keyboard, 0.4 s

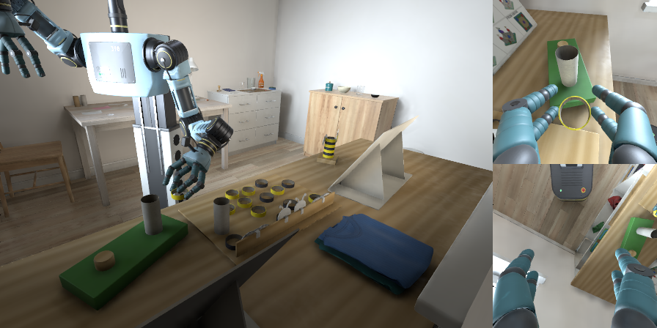R -598 53 712, 0 100 0, 95 0 -32, 112, tips 19 -66 131, 19 66 131, -19 66 131, -19 -66 131. L -189 357 660, -50 62 -61, -77 0 64, 48, tips 19 32 131, 19 -32 131, -19 -32 131, -19 32 131. Base. Camera 478, 1 39 92, 100 -3 0

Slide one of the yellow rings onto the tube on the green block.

L> a35 r53 s58
